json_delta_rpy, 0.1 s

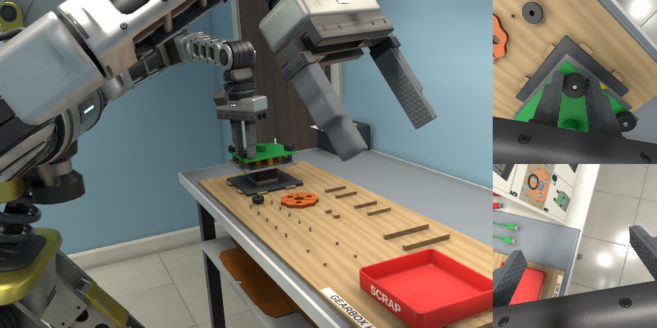R 470 -514 289, 37 -41 -83, -74 -67 0, 110. L 395 175 107, 0 0 -100, -70 72 0, 24. Base. Camera 328 -906 378, 6 96 -27, 99 -9 -8

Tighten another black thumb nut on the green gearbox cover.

{"left": {"rotation": {"roll": 0.0, "pitch": 0.0, "yaw": -12.6}, "grip": 0.12}}
